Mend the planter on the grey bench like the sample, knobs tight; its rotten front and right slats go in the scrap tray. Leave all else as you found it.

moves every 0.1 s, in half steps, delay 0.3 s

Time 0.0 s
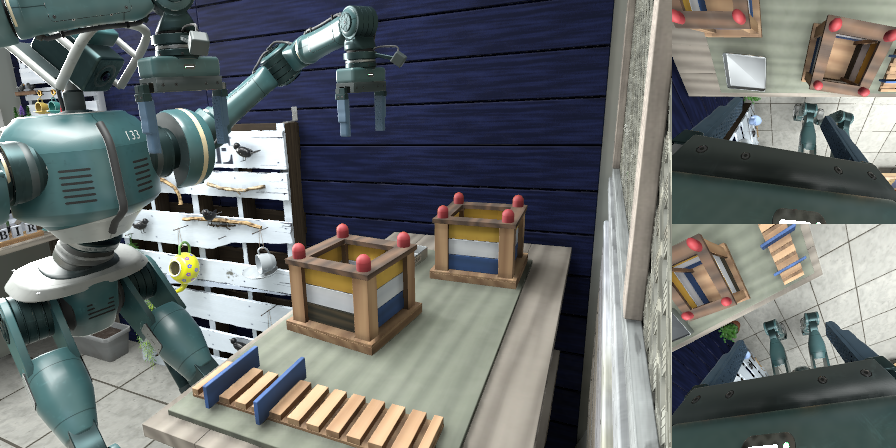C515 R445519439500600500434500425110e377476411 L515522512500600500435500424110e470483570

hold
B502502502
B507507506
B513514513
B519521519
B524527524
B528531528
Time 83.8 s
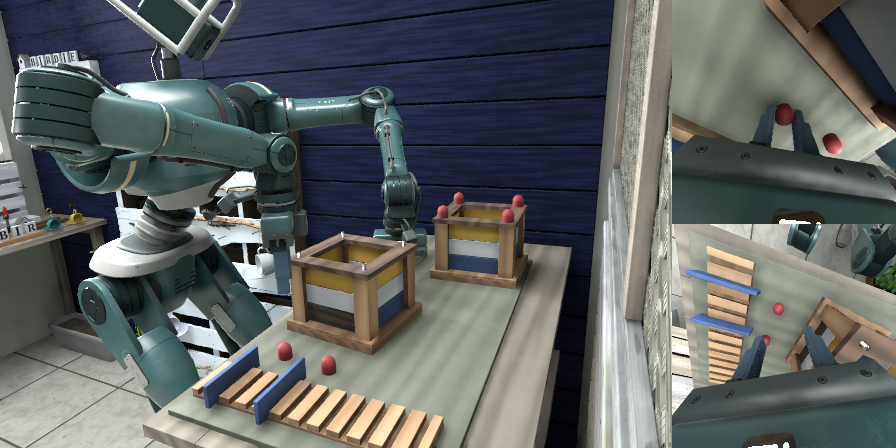C515 R476578440500600500496500600054e425501389 L533607500500600501401500511024e528512562

R532498534500546500500
R514500516500520500500
hold
hold
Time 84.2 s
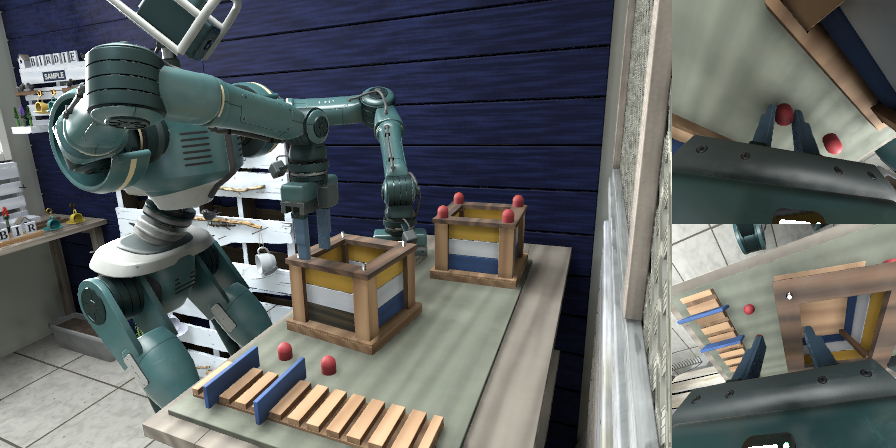C515 R490569455500600500555500583054e441495399 L533607500500600501401500511024e528513562

hold
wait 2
R502512498
R502522498
R502530500
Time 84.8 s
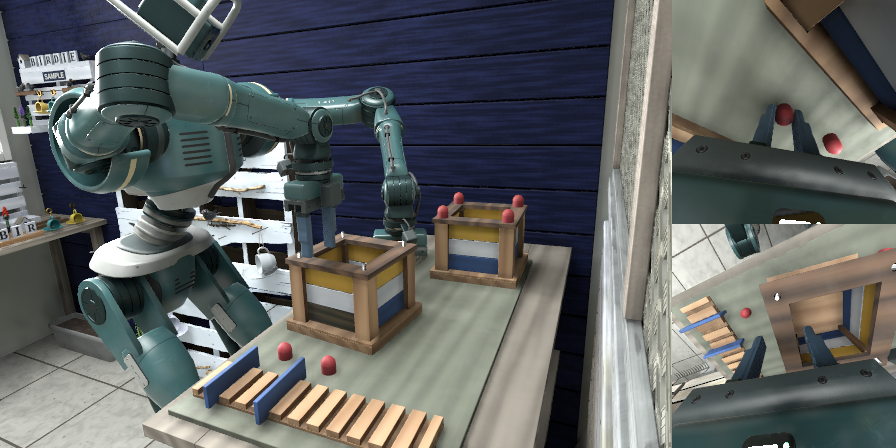C515 R490569455500600500559500581054e443495401 L533607500500600501401500511024e528513562

R502530500
R500520500
R500508500
hold
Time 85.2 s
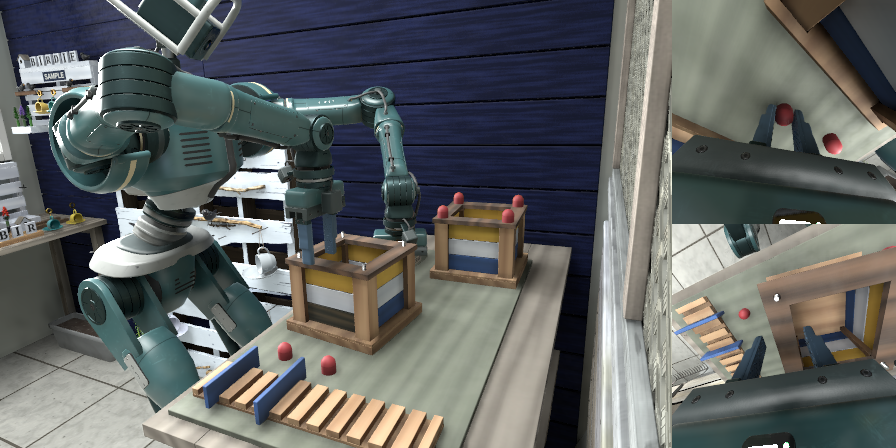C515 R491573455500600500559500581054e444497401 L533607500500600501401500511024e528513562

hold
R500500500500498500468
hold
R500500500500500500500
hold
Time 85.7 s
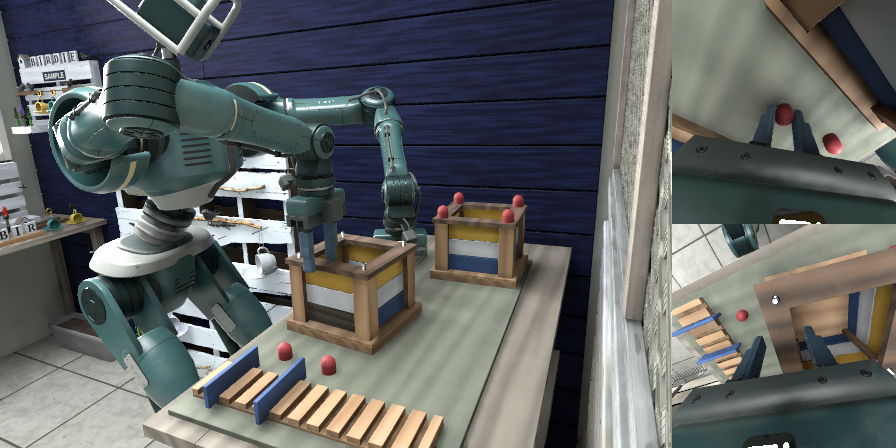C515 R491576455500600500559500581054e444499401 L533607500500600501401500511024e528513562

hold
hold
hold
hold
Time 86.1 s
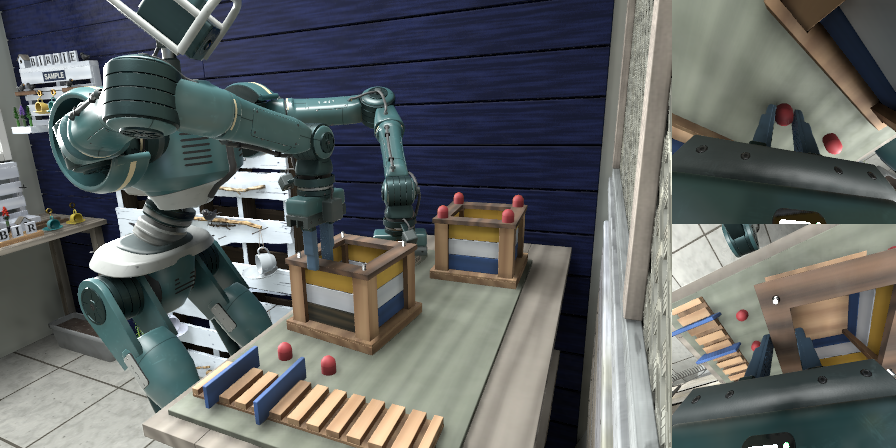C515 R491576455500600500558500581031e444499401 L533607500500600501401500511024e528513562

R500488500
R502472498
R508448492
R518432480
R540438456e484474496
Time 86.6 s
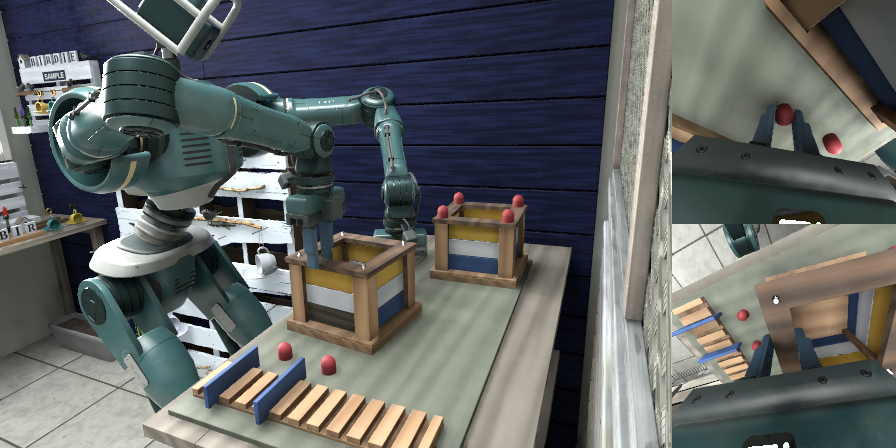C515 R491575455499600500559501581031e444498401 L533607500500600501401500511024e528513562

R558458436e492488498
R572480420e502506500
R580500414e514520504
R582528412e522530508
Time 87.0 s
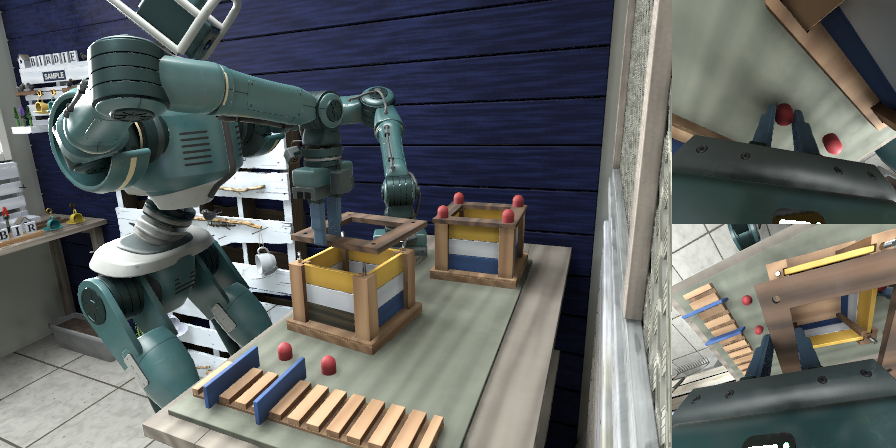C515 R497562449499600500558500581031e441493400 L533607500500600501401500511024e528513562

R580552412
R574576420
R562594432
R540604456
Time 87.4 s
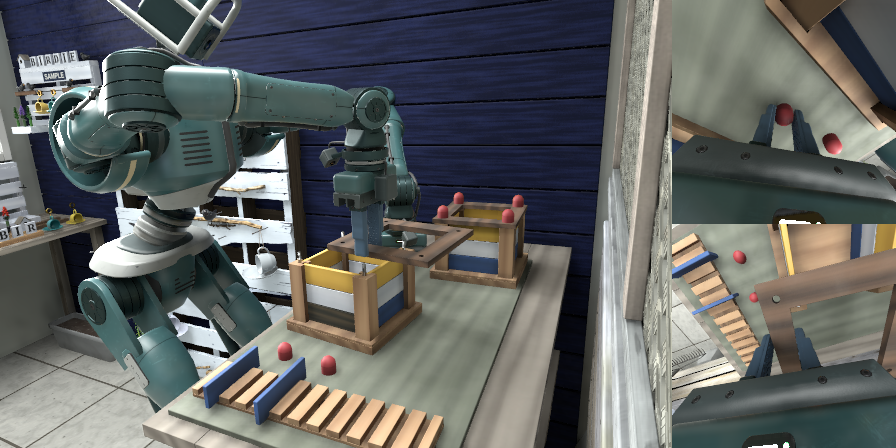C515 R511563433499600500559500581031e444497402 L533607500500600501401500510024e528512562

R520604478
R510602494
R504600500
R500588502
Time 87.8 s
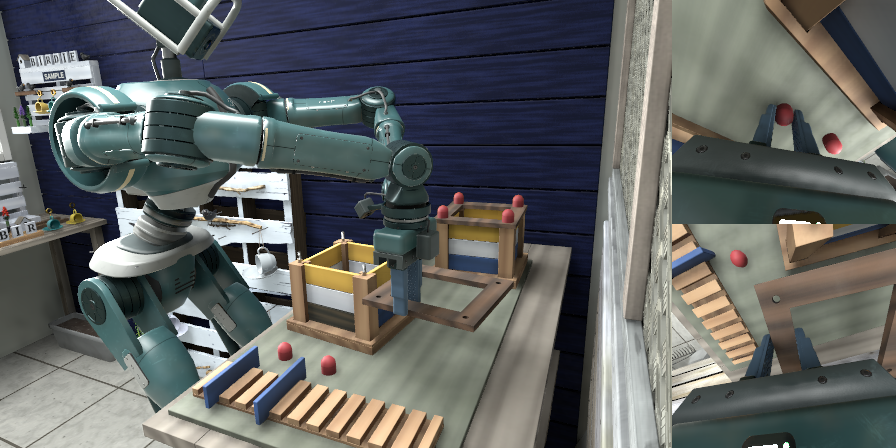C515 R524584418499600500559501581031e452510406 L533607500500600501401500511024e528512562

R500568502
R502544502
R500528500502502498500
R500514500
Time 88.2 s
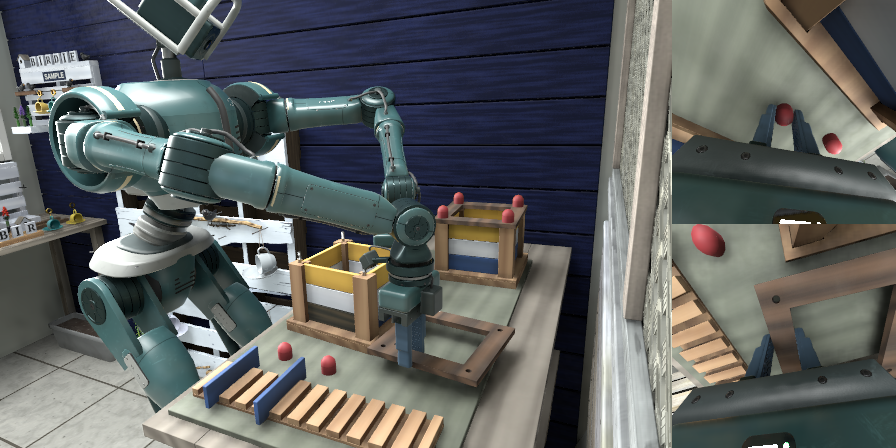C515 R525604417499600499558501581031e455522410 L533607500500600501401500510024e528512562

hold
hold
R500504502500500500522 L500502500498500500519
hold
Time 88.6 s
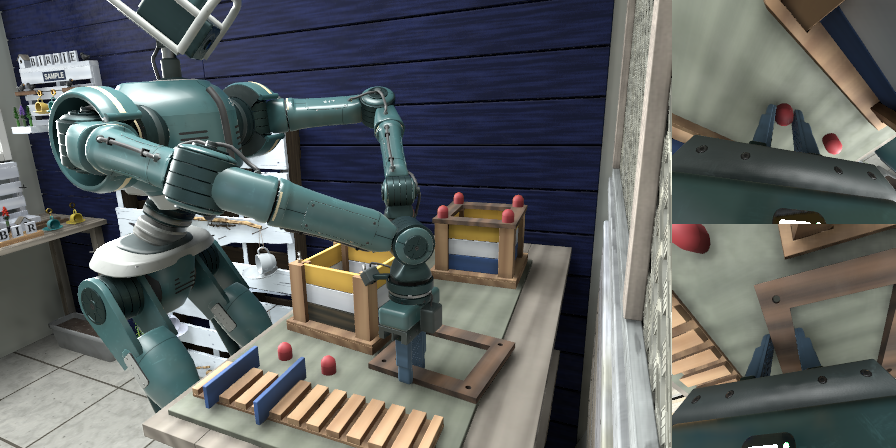C515 R525609417500600500559500581031e456526411 L533607500500600501401500510024e528512562

L500502500500500500500
hold
hold
hold
R500496500 L500496500
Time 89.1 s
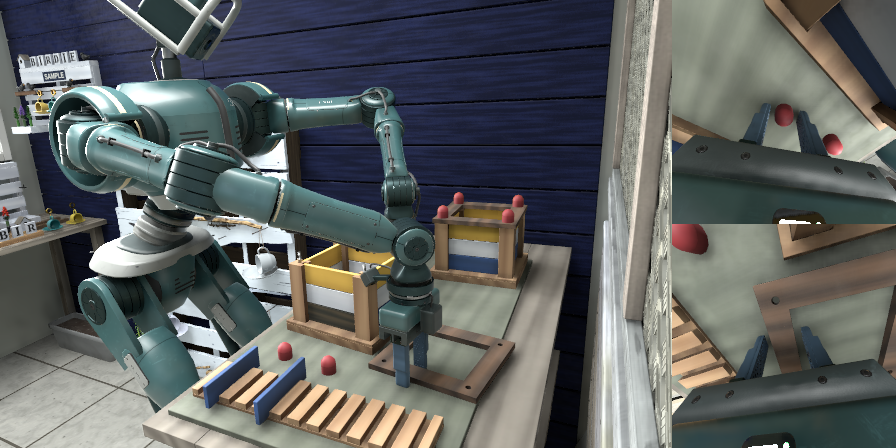C515 R525610417500600500559500581052e456526411 L532608500500600500401500511043e528513563

R500488500 L500488500
R500472500 L500472502500500500483
R500452500 L498452504500502500500
R500434498 L488434516500510500500
R500424500 L474424534500524500500
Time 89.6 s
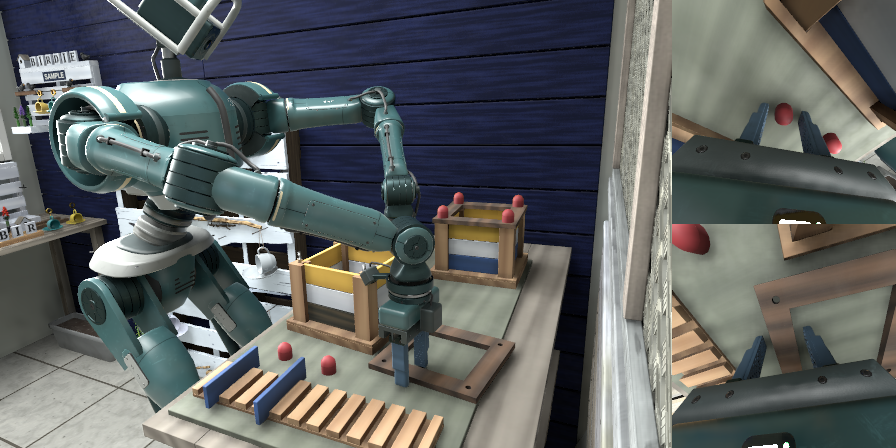C515 R525609417500600500559500581053e456526411 L532607500500600500401500511043e528512563

R498420502500498500473 L456420554500536500500e484452568
R496418504500496500500 L442418570500548500500e474448584
R490418516500488500500e488448492 L440418574502550500500e470462588
R480418538500474500500 L448420566502544502500e466472582
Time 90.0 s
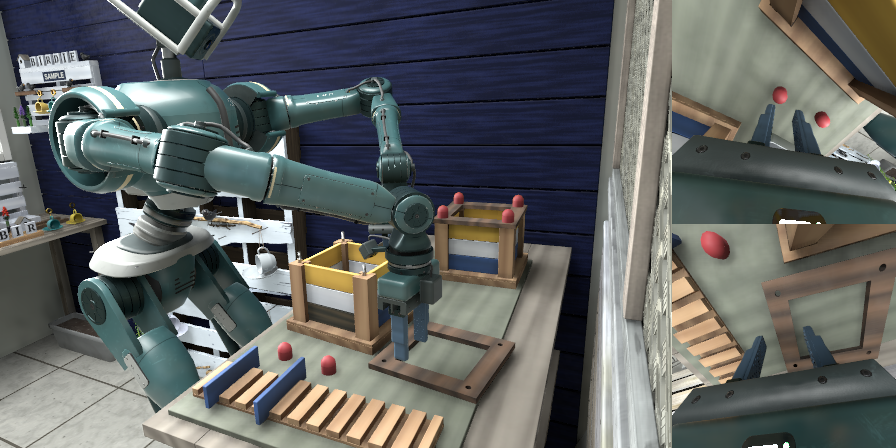C515 R525598417500600500559500581053e454518408 L531596502500600500401500516026e527505570

R468424558500456500500 L462430548502532502500
R458434578500442502500 L478444526502518500500
R452452588500434502500 L490464510502508500500
R450472594500430502500 L498484504
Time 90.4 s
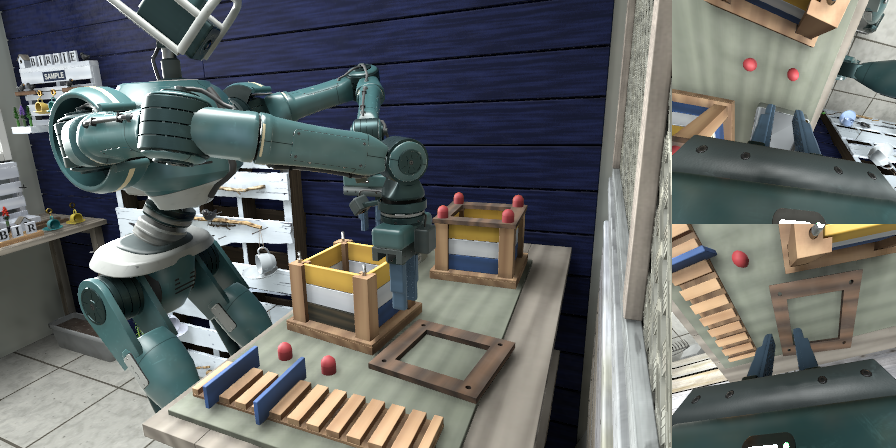C515 R523578421501600500551500586026e451507405 L518576518501600500414501551026e520496589

R448488594500430500500 L500494502500500502500
R448498594500430500500
R450500592500430502500
R450502592500432502500
